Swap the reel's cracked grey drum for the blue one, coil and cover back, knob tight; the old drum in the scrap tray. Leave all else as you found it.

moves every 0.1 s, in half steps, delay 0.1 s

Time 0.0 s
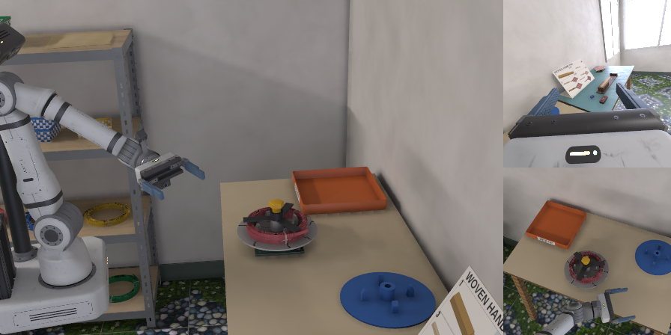C524 R456660593563507423423512438110e336612644

hold
B503500500
B510500500
B520500500
B530500500
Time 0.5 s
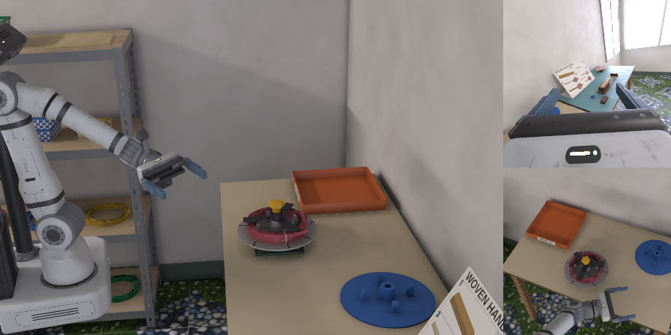C524 R458660593563507423423512437110e338612644

B538500500
B545500500
B551500500
B554500500
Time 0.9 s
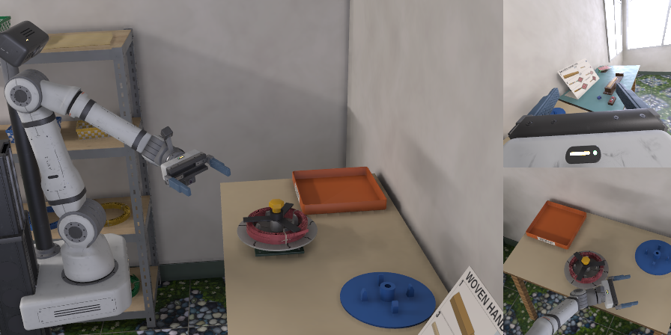C524 R474660597563507423423512437110e352612648

B555500501
B554500501
B551500501
B545500501
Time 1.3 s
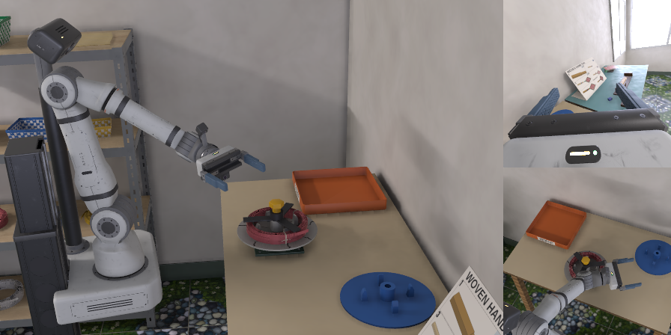C524 R496660602563507423423512438110e374612653

B538500501
B529500501
B519500501
hold
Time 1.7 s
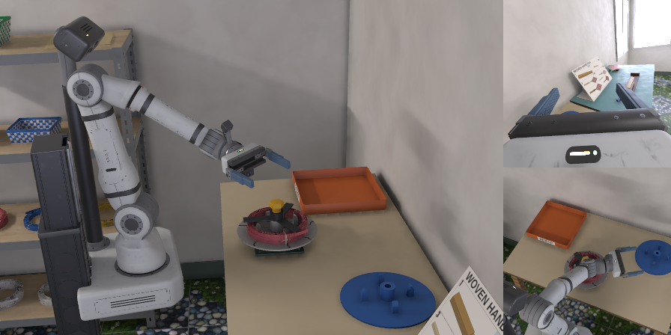C524 R510660605563507423423512438110e389612656

hold
hold
hold
hold
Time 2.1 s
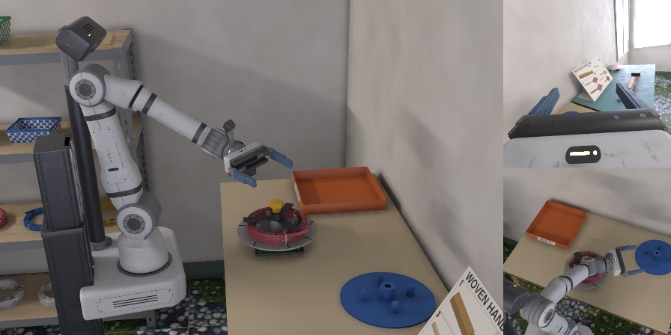C524 R511660606563507423423512438110e391612657

hold
R502506516504498500460 B500500500
R505512532510498500460
R507520546520496499460
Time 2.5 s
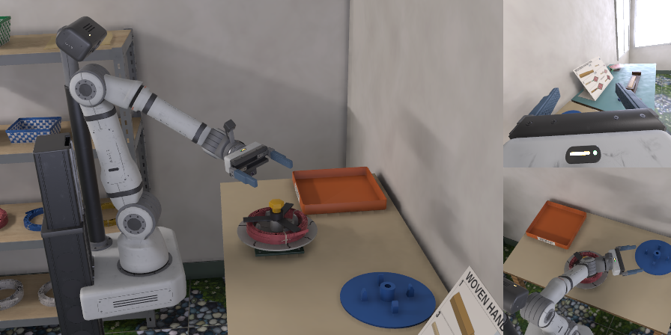C524 R511661608564509424423513437103e391612657

R507522550532492501463
R507524552538492501500
R505524550540492503500
R507526550540494503500
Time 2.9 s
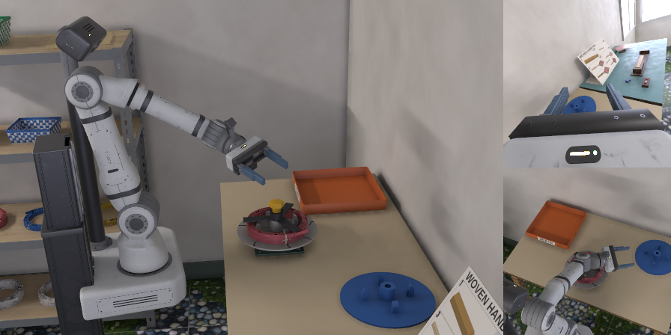C524 R512666618567525430426527439067e388613654

R505524550540494505500
R505524552538496507500
R507524552538498507500
R507526552538500509500
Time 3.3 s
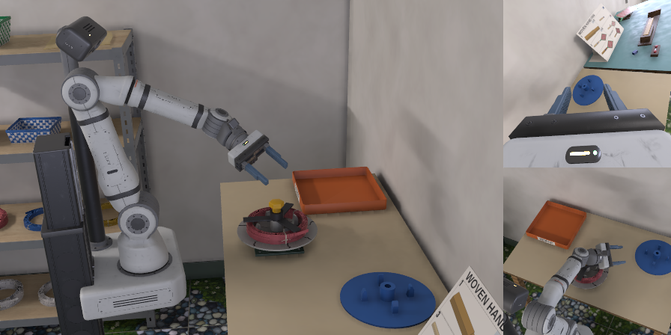C524 R513671628568545442426540446061e386614652

R505526552538500511500
R503526552538502513500
R501526554538504515500
R503528554536504517500
